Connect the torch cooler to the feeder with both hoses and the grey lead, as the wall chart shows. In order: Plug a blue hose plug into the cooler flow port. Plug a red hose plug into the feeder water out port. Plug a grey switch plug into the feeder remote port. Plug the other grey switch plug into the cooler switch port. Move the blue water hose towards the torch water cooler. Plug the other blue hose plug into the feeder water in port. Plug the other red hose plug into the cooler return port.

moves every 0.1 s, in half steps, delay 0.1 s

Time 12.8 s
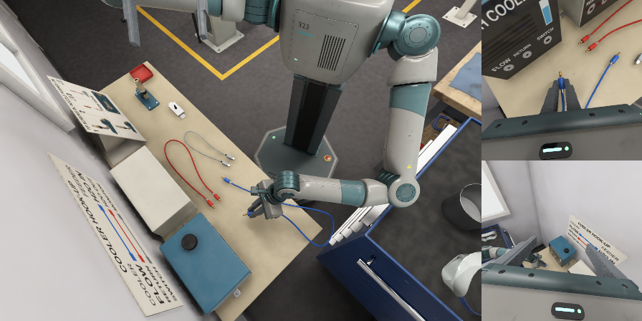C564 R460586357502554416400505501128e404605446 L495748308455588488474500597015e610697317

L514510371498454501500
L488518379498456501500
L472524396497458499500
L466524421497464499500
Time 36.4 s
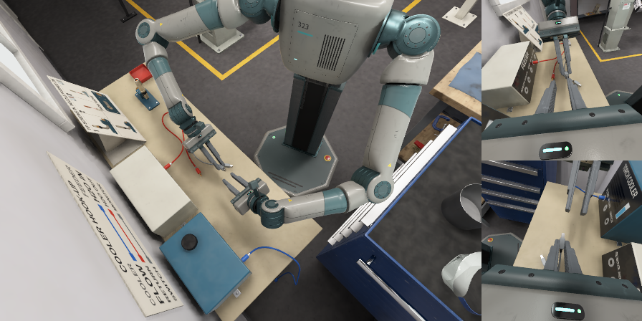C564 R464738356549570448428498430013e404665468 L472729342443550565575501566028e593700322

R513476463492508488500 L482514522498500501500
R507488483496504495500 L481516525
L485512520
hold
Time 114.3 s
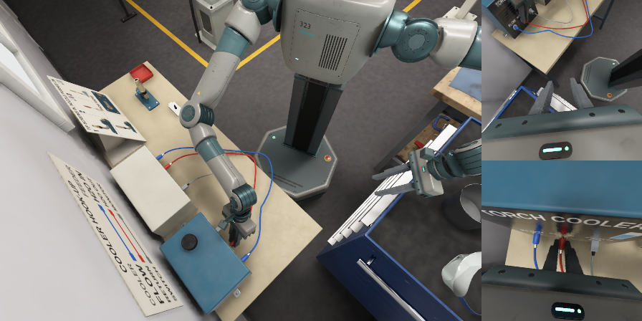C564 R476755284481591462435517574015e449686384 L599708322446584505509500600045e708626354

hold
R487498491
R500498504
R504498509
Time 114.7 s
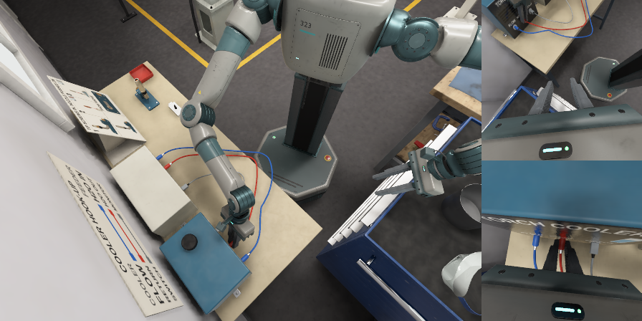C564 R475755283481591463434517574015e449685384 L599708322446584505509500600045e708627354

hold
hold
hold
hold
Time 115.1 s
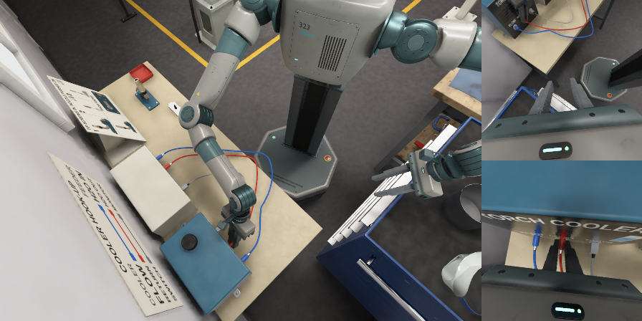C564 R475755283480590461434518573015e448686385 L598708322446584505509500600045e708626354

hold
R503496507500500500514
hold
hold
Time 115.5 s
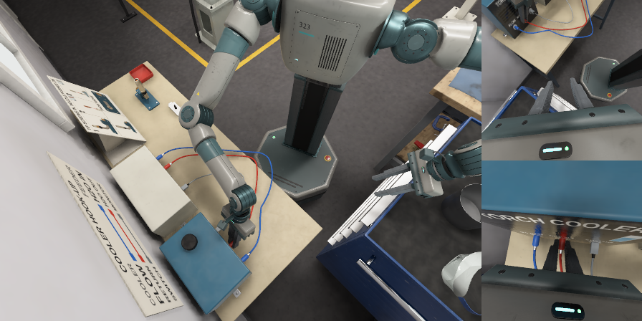C564 R476755284480590461434518573027e448686385 L598708322446584505509500600045e708626354

hold
R502486508
R510462520
R519436535
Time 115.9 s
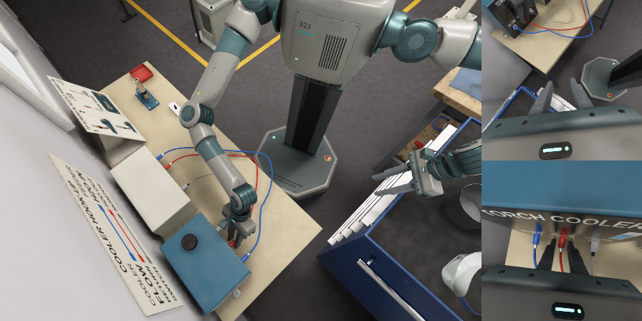C564 R476754284480590461434517573029e448686385 L598708322446584505509500600045e708626354

R528418549
R534416557
R540420561e481476498
R543434557
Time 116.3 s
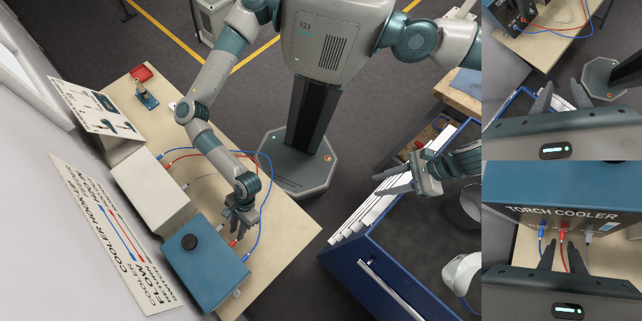C564 R481742291480590460434518573029e444683387 L598708322446584505509500600045e708626354

R539450552
R530468539
R516482523
hold
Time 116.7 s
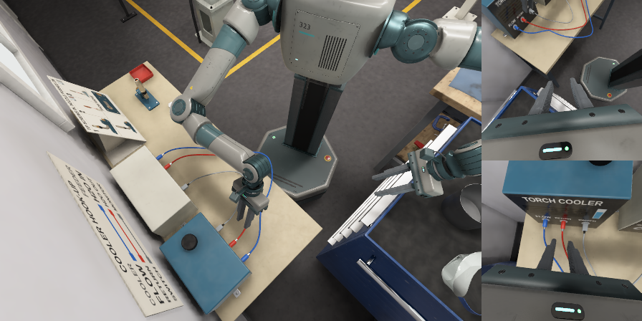C564 R487733300480590460434518573029e441681387 L598708322446584505509500600045e708626354

R502496504
hold
hold
hold
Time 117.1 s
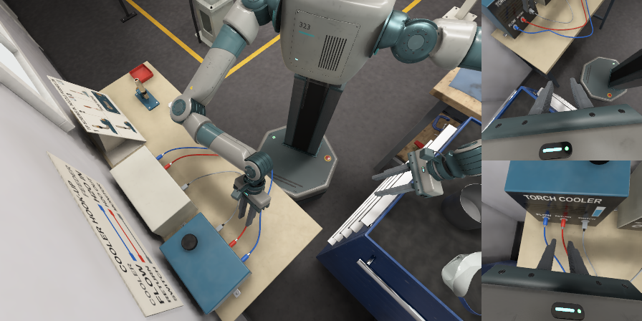C564 R488732300480590461434518573029e442681387 L598708322446584505509500600045e708626354

hold
hold
hold
hold
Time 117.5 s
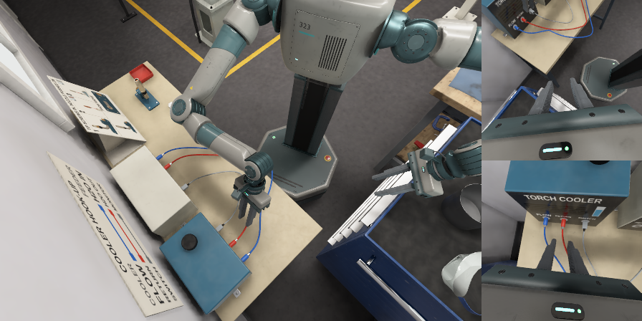C564 R488732300480590461434517573029e442681387 L598708322446584505509500600045e708626354

hold
hold
hold
hold
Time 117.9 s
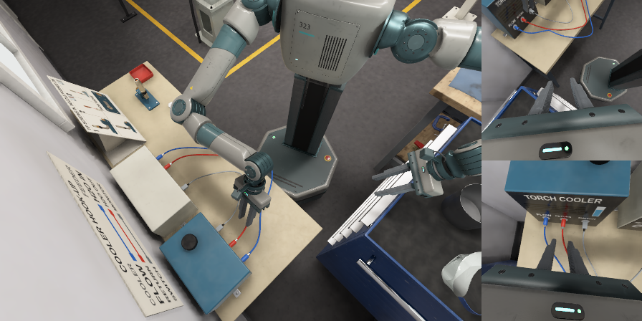C564 R488732300480590461434517573029e442681387 L598708322446584505509500600045e708626354

done
